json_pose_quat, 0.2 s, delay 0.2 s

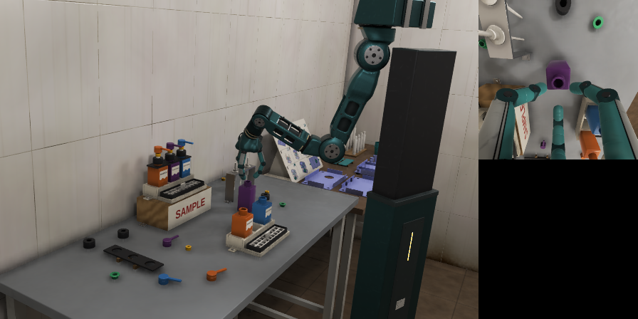R 383 247 150, 0 0 -100, -100 5 0, 44, tips 0 -30 153, 26 15 153, -26 15 153. Base. Camera -975 1330 702, 76 -59 -28, -59 -80 6
{"arm": {"position": [0.383, 0.247, 0.150], "rotation": [0.001, 0.688, -0.726, -0.001], "gripper": 0.044, "thumb": [0.000, -0.030, 0.153], "index": [0.026, 0.015, 0.153], "middle": [-0.026, 0.015, 0.153]}, "base": [0.000, 0.000, 0.000]}

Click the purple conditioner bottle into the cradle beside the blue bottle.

{"arm": {"position": [0.406, 0.247, 0.150], "rotation": [0.000, 0.688, -0.726, 0.000], "thumb": [0.000, -0.031, 0.153], "index": [0.026, 0.014, 0.153]}, "base": [-0.020, 0.000, 0.000]}
